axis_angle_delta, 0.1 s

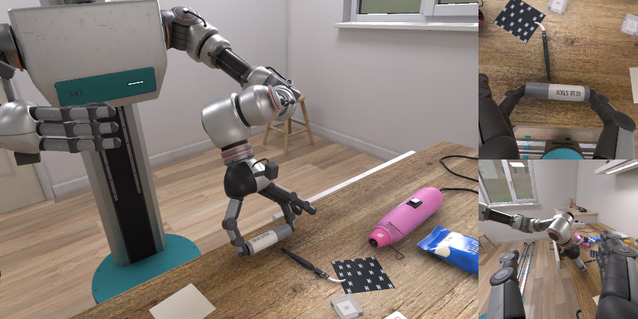R 542 -86 281, 11 99 -7, 99 -11 4, 126, tips 0 -75 145, 23 74 147, 0 74 147, -23 74 147. L 681 124 32, 49 1 -87, 3 -100 0, 94, tips 0 55 144, 23 -103 129, 0 -56 146, -23 -103 129. Camera 1098 -151 434, -79 44 -43, 51 85 -7

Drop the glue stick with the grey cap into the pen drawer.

right position: 0.0 0.0 0.0
left position: -1.2 3.1 2.2; gripper: 7.9; thumb: 0.0 -0.3 0.1; index: 0.0 0.0 0.0; middle: 0.0 0.7 0.0; ring: 0.0 0.0 0.0
